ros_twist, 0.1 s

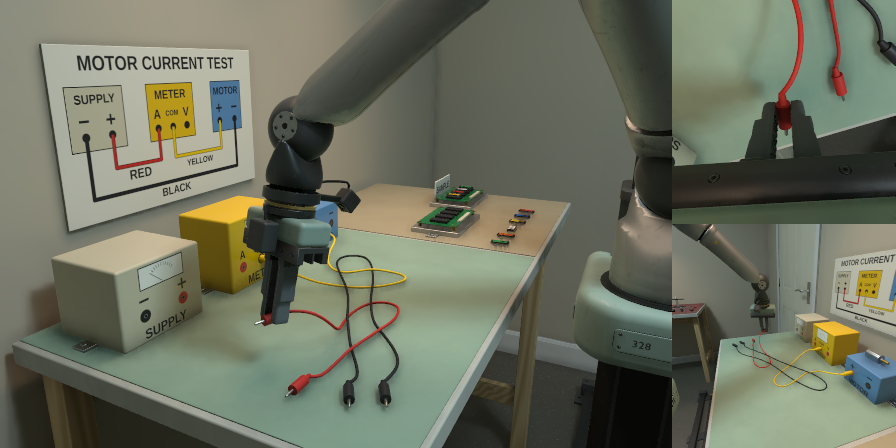R 379 -425 74, 20 -7 -98, 33 94 0, 12. Base. Camera 881 -62 363, -84 -46 -28, -48 88 -1

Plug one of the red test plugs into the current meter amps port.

twist: {linear: {x: -0.179, y: -0.093, z: 0.015}, angular: {x: 0.00, y: 0.00, z: -1.11}}
gripper: {position: 0.000}
cmd_vel: {linear: {x: 0.000, y: 0.000}, angular: {z: 0.00}}
